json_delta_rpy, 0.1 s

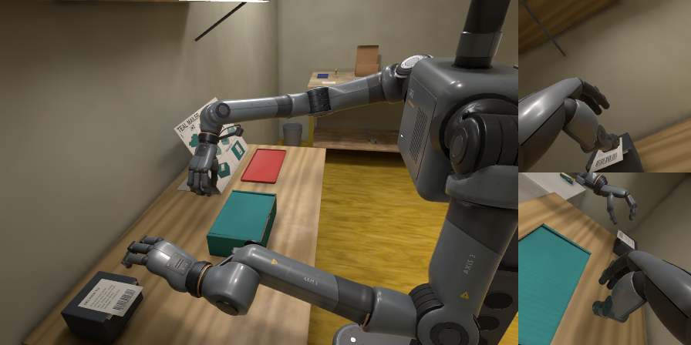R 661 -31 1025, -1 0 -100, 14 99 -1, 32, tips 17 24 123, 26 71 125, 6 73 124, -15 73 121. L 671 295 1040, 79 -23 -57, -60 -5 -80, 48, tips 17 -13 124, 26 -78 125, 6 -78 125, -15 -77 121. Base. Camera 317 686 1506, 22 -85 -49, -97 -22 -4

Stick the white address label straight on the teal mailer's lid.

{"right": {"position": {"x": 0.6, "y": -0.6, "z": 0.3}, "rotation": {"roll": 0.0, "pitch": -0.1, "yaw": 0.5}, "grip": 0.36}, "left": {"position": {"x": -2.8, "y": 10.0, "z": -2.1}, "rotation": {"roll": 2.4, "pitch": -2.3, "yaw": 1.9}, "grip": 0.42, "thumb": {"thumb_x": 0.8, "thumb_y": -0.9, "thumb_z": 0.0}, "index": {"index_x": -0.1, "index_y": 1.4, "index_z": 0.0}, "middle": {"middle_x": 0.0, "middle_y": 1.6, "middle_z": 0.0}, "ring": {"ring_x": 0.1, "ring_y": 1.5, "ring_z": 0.0}}}
